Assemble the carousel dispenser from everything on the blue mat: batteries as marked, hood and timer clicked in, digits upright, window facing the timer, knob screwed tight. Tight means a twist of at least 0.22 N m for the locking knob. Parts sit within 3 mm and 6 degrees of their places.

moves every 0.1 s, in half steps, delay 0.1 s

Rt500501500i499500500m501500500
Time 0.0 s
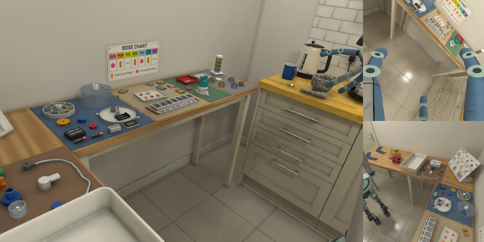C528 R629560463436564543550491586142t500418647i571541647m429541647e618512367

R490514497494498498500t500512500i490494500m510494500
R476536493484496495500
R459560484472492490500t500511500i491495500m509495500
R443582473465490482500t500507499i491495499m509495499
R436594464463486474500t500506500i491495500m509495500
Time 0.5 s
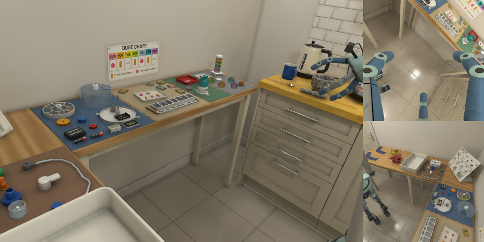C528 R623570461439573530546502589123t500431647i560535647m440535647e621511366

R434594458468482468500t500505500i491495500m509495500
R434592456476480463500t500506500i490494500m510494500
R431590452484476459500t500507500i490494500m510494500
R421582450496470458500t500508500i490494500m510494500
R411574451510466460500t500508500i490494500m510494500
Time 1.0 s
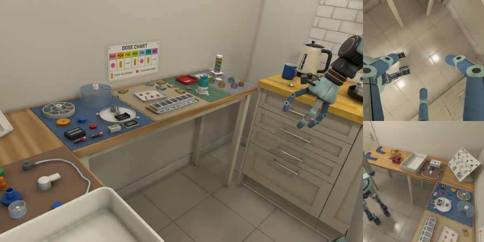C528 R605596448466594502531509595094t500441647i546526647m454526647e636509365

R402558453522462471500t500508500i490494500m510494500
R395540450527458485500t500508500i490494500m510494500
R391526444528458496500t500508500i489494500m511494500
R393514438528460506500t500511500i489494500m511494500
R398506430523462513500t500512500i489494500m511494500
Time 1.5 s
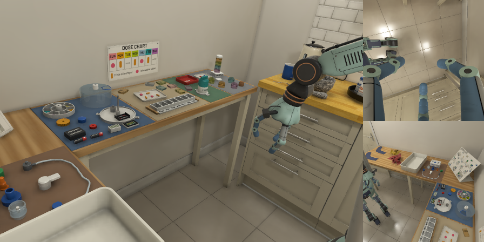C528 R578609435481597516495483598064t500453647i531518647m469518647e649509375

R404500423519464517500t500512500i490494500m510494500
R412494417513464519500t500512500i495497500m505497500
R421492412509464521500t500513500i496497500m504497500
R436492416507470518500t500507500i498499499m502499499
R454492429503476514500t500510496i484491493m516491493
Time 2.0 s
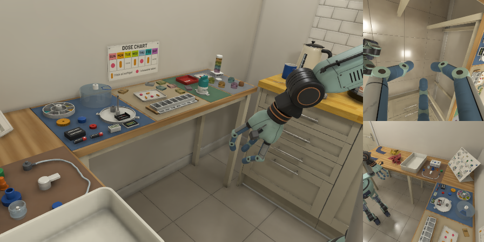C528 R551607411458588521466464587034t500473647i521512647m479512647e652510386

R474494457499484510500t500504500i499500500m501500500
R491498483t500513495i486492493m514492493
Rt500500502i507504503m493504503
R500502500500500500500
hold
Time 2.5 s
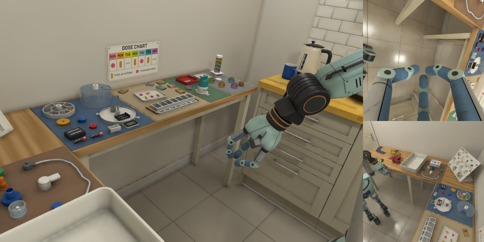C528 R547606405453587518462462584016t500481645i513507644m487507644e652510387

hold
hold
B502501501
B507502502
B513504504
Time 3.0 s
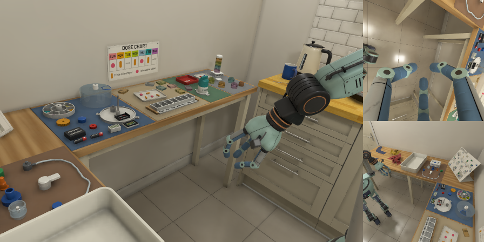C528 R547607405453586518462462584029t500477647i519511647m481511647e652510387

B520506506
B527508508
B534511510
B539513512
B545514514
